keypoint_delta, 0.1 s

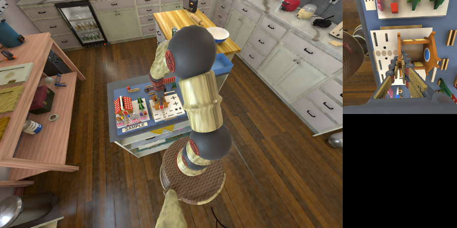R -78 723 514, 2 100 0, -30 1 95, 6. Base. Camera 836, 0 87 50, 100 0 0

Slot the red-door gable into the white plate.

R503509500495501506499501493 B500500500
